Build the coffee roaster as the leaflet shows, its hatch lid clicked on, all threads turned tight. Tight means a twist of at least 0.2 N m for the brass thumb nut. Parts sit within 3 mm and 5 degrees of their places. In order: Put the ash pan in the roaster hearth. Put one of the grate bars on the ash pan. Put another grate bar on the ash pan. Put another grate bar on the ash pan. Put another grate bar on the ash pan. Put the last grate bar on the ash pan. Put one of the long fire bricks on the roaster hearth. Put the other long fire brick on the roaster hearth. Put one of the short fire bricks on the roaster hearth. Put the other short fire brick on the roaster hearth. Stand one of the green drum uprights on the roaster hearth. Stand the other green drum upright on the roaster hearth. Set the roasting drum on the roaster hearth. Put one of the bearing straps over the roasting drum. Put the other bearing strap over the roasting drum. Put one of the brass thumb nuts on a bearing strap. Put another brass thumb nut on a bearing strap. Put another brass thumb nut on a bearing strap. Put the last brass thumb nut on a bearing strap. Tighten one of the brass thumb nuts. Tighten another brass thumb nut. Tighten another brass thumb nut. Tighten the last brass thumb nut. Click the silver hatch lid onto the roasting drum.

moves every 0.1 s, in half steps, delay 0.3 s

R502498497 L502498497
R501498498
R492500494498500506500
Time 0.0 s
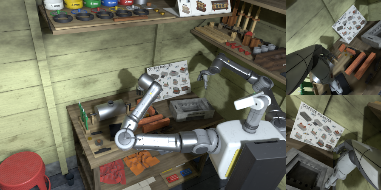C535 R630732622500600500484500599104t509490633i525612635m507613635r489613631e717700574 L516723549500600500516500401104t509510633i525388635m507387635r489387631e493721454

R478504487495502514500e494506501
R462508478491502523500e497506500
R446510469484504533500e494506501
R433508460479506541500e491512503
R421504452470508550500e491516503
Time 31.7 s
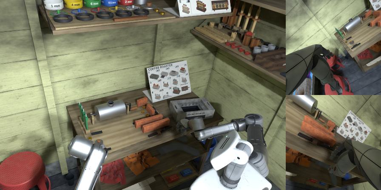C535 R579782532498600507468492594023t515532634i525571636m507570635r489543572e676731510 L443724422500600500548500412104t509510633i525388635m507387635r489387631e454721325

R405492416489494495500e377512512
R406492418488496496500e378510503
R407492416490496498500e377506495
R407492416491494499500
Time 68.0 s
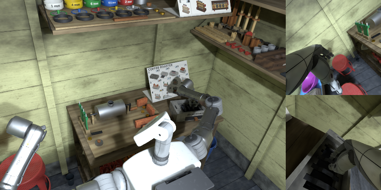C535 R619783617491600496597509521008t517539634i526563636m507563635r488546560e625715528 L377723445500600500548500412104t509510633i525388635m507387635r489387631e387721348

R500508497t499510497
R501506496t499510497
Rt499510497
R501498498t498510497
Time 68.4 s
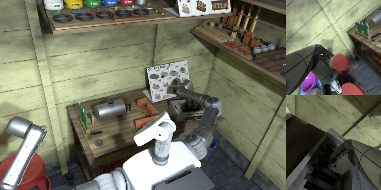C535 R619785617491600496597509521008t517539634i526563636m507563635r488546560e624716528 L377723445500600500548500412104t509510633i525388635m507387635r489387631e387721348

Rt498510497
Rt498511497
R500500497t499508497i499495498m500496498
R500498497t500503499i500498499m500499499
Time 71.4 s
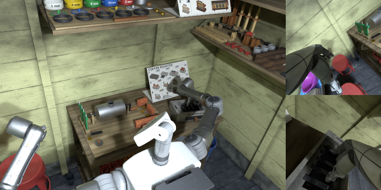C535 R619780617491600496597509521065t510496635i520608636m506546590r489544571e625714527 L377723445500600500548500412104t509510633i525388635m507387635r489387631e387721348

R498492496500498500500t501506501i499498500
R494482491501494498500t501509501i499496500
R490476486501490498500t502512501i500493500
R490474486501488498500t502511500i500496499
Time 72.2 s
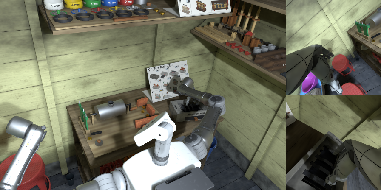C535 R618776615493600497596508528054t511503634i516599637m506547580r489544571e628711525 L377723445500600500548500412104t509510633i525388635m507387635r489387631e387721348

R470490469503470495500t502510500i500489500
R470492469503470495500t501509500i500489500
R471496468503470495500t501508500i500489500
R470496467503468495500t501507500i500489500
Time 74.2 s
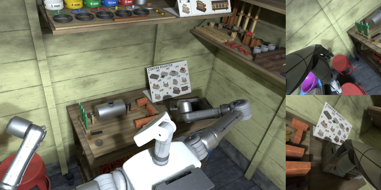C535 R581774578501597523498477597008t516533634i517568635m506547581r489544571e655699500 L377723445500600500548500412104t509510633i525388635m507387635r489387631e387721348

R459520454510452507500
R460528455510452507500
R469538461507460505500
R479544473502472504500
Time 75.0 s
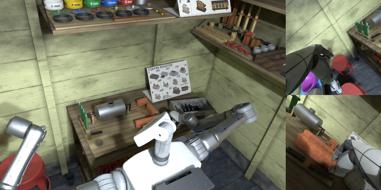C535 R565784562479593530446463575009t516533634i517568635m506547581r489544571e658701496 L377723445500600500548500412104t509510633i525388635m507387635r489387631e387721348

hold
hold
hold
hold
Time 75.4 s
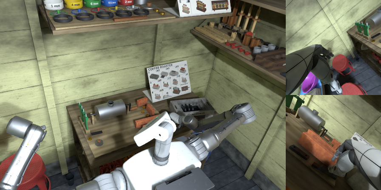C535 R565786561477593530444462574009t516533634i517568635m506547581r489544571e657702497 L377723445500600500548500412104t509510633i525388635m507387635r489387631e387721348

R500500500
hold
hold
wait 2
Re506516495
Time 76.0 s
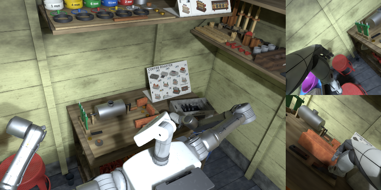C535 R564787562477593530444462574009t516533634i517568635m506547581r489544571e657702498 L377723445500600500548500412104t509510633i525388635m507387635r489387631e387721348

Re512528489
Re514532488
Re514532488
Re515536486
Re516540484
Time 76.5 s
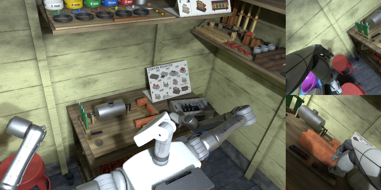C535 R564787561477593530444463574009t516533634i517568635m506547581r489544571e659707496 L377723445500600500548500412104t509510633i525388635m507387635r489387631e387721348

Re514546483
Re518552481
Re514558480
Re514562476
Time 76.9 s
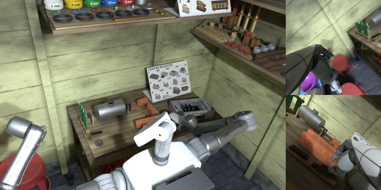C535 R565787562477593530444463574009t516533634i517568635m506547581r489544571e661712493 L377723445500600500548500412104t509510633i525388635m507387635r489387631e387721348

R501498498e510570475
Re508578471
Re502582472
Re497586473
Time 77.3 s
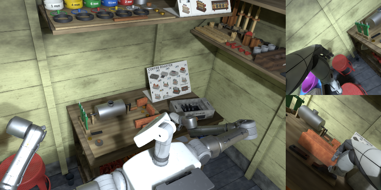C535 R565787561477593529444463574009t516533634i517568635m506547581r489544571e665727487 L377723445500600500548500412104t509510633i525388635m507387635r489387631e387721348

Re489590473
Re482598470
Re473604469
Re462610471
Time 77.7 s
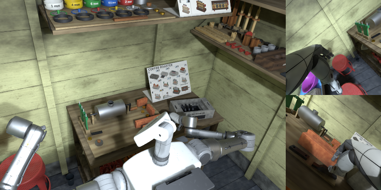C535 R565787562477593530444463574009t516533634i517568635m506547581r489544571e665741482 L377723445500600500548500412104t509510633i525388635m507387635r489387631e387721348

Re454602475
Re467566484
hold
hold
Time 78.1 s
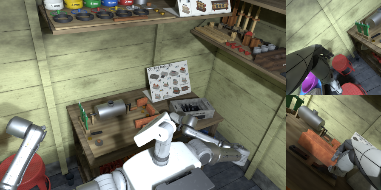C535 R565787561477593530444462574009t516533634i517568635m506547581r489544571e660763475 L377723445500600500548500412104t509510633i525388635m507387635r489387631e387721348

hold
R503512500
R503526500
R503534500
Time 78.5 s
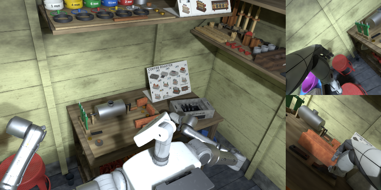C535 R565787561477593530444462574009t516533634i517568635m506547581r489544571e656771473 L377723445500600500548500412104t509510633i525388635m507387635r489387631e387721348

R501532498
R501524498
R501516498
R501508498
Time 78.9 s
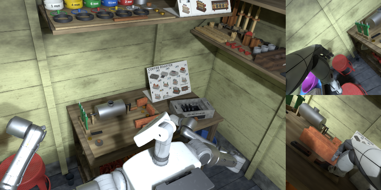C535 R565793562477593530444462574009t516533634i517568635m506547581r489544571e655774471 L377723445500600500548500412104t509510633i525388635m507387635r489387631e387721348

hold
hold
hold
Rt501503500i500498500
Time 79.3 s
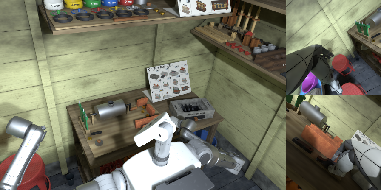C535 R565796562477593530444462574009t516533634i517568635m506547581r489544571e654776470 L377723445500600500548500412104t509510633i525388635m507387635r489387631e387721348

Rt501504500i500497500
Ri500497500
Rt500503500i500496500
Rt500498500i500496500
Ri500496500
Rt500503499i500498499m500500499
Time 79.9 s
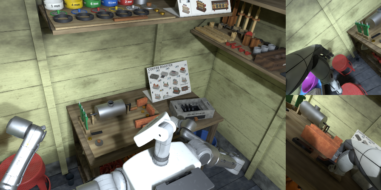C535 R565795562477593530444462574004t516536634i517565635m506547581r489544571e654776470 L377723445500600500548500412104t509510633i525388635m507387635r489387631e387721348

Rt501509498i501494498m500500497r500500498
Rt501512497i501491496m500500496r500500497
Rt501510497r500500497
R503484500t501510498i502491497m500500497r500500497
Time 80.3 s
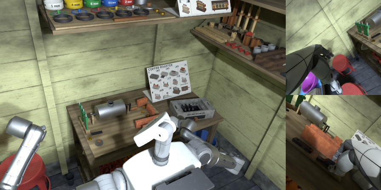C535 R565796562477593530444462574003t516536634i517562635m506547580r489543571e654776470 L377723445500600500548500412104t509510633i525388635m507387635r489387631e387721348

R503456500500498500500t500510497m500500497r500500497
R514430508498488499500t500511497m500500497r500500497
R532410520495472497500t501511497m500500497r500500497
R542414527493462493500t501511497m500500497r500501497e564300552
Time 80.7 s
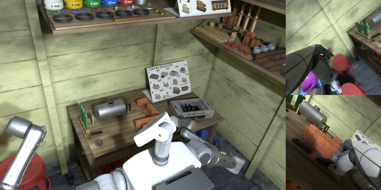C535 R565792562477593530444463574001t516537634i518561634m507548575r489544567e655773471 L377723445500600500548500412104t509510633i525388635m507387635r489387631e387721348

R543438530493460493500t501511497m500500497r500501497e540300545
R543456533495462494500t501510497m500500497r500501497e514346536
R550462537496460492500e492420536
R556466542494450491500t501510497m500500497r500501498e475492546
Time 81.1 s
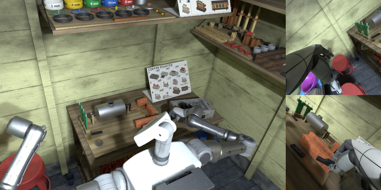C535 R571777566476595521428468561001t516537634i518561635m507548572r489544563e665746479 L378723445500600500548500412104t509510633i525388635m507387635r489387631e387721348

R560468544495440489500
R560472544495436489500
R559476541496438488500
R556482539499442487500
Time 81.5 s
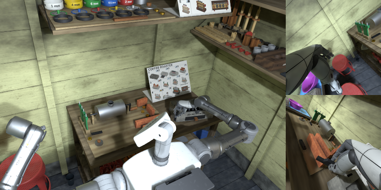C535 R582770574476597510409475534001t516537634i518561635m507548569r489545561e665727487 L377723445500600500548500412104t509510633i525388635m507387635r489387631e387721348

R548490533499450487500e430492580
R536502522498462489500
R524508514499476492500
hold
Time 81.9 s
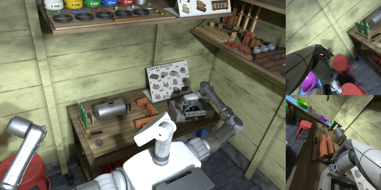C535 R596766584482598499402482487001t516537634i518561635m507548568r489546560e649731508 L377723445500600500548500412104t509510633i525388635m507387635r489387631e387721348

hold
hold
R501498496501500498500
hold
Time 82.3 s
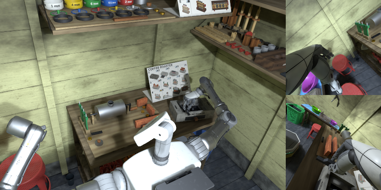C535 R599768586485599496404485477001t516537634i518561635m507548568r489546560e644731513 L377723445500600500548500412104t509510633i525388635m507387635r489387631e387721348

R501498498
B501498500
Rt501511496i500493497m500501500r500501500 B504489500
B509476500
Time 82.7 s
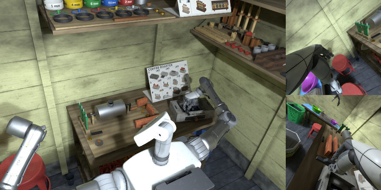C535 R600768586486599497404486477001t516537634i518561635m507548568r489546560e644731513 L377723445500600500548500412104t509510633i525388635m507387635r489387631e387721348

B514463501
B518453501
B520447501
B520447501
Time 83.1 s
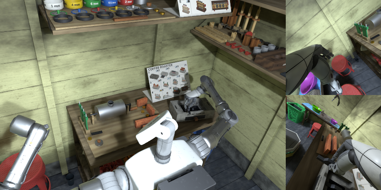C535 R605767593487599497404486477001t517538634i517562635m507549568r489546560e650732521 L383724451501600500548500412104t509510633i525388635m507387635r489387631e394721355

B518451501
B515459500
B511470500
B507483500
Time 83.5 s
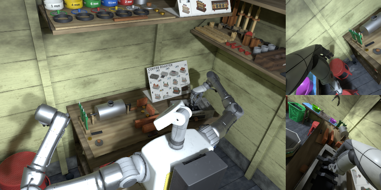C535 R621768613486599497404486477001t517538633i517562635m507549568r489546560e666731539 L400723471500600500548500412104t509510633i525388635m507387635r489387631e410721373

hold
hold
hold
hold
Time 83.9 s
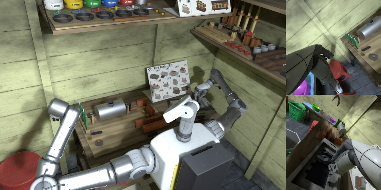C535 R628768620486599496404486477001t517538634i517562635m507549568r489546560e672731546 L406723478500600500548500412104t509510633i525388635m507387635r489387631e416721380

hold
hold
hold
hold
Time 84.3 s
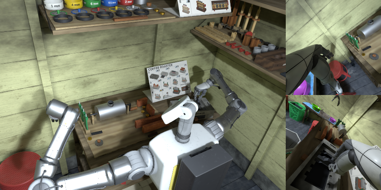C535 R627768619486599497404486477001t517538633i517562635m507549568r489546560e671731546 L405723477500600500548500412104t509510633i525388635m507387635r489387631e416721380

R499520494
R497544493
R498552496t501509497
R498542496
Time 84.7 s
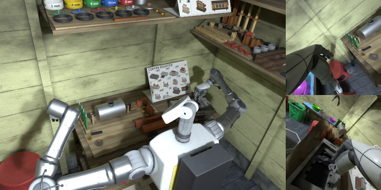C535 R627769619486599497404486477001t517538633i517562635m507549568r489546560e672732546 L405723477500600500548500412104t509510633i525388635m507387635r489387631e416721380

R499524494
hold
Rt500510497
hold
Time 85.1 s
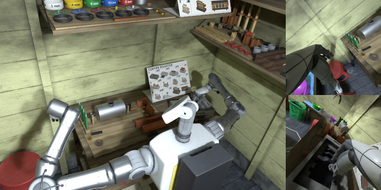C535 R626779618486599497404486477001t517538634i517562634m507549568r489546560e672737545 L405723477500600500548500412104t509510633i525388635m507387635r489387631e416721380

hold
Rt500510497
R501498498t500510497
R503502500t500510497
R502506501t500510497
R502506501502502501500t500510497
R501506498t500510497
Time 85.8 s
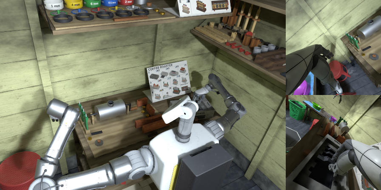C535 R627779618486599497404486477001t517538634i517562634m507549568r489546560e671737545 L405723477500600500548500412104t509510633i525388635m507387635r489387631e416721380

R502504497t500510497
R503506500500502500500t500510497
R501506498t500510497i501492498
R500508497t500510497
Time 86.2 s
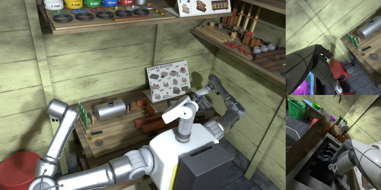C535 R627781619486599497404486477001t517538634i517562634m507549568r489546560e671738545 L405723477500600500548500412104t509510633i525388635m507387635r489387631e416721380

R500506497t500510497
R501506498t500510497i501491497
R501508498t500510497i502490497
R500508497t500510497
